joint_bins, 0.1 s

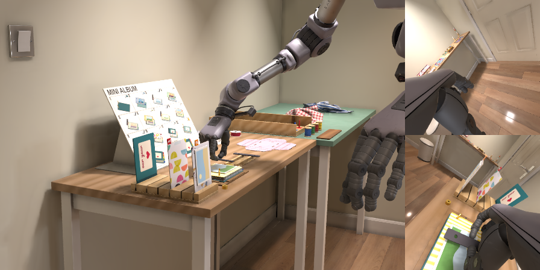R joints -26 46 91 72 -33 -41, 311 -488 50, 0 1 -100, 92 39 0, 5, tips 15 31 109, 22 58 110, 5 45 65, -12 42 57, -28 39 52. L joints 22 23 85 23 -71 -2, 593 425 239, 0 0 -100, -100 0 0, 96, tips 15 12 123, 26 -105 124, 5 -106 125, -16 -106 122, -40 -102 103. Torso joints 770. Base. Camera 1124 891 439, -47 -86 -19, -88 48 1

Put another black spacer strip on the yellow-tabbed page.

132 124 127 123 124 130 0 128 128 128 128 128 128 128 128 128 128 128 128 128 128 128 128 128 128 128 128 128 255 128 128 128 128 128 128 128 128 128 128 128 128 128 128 128 128 128 128 128
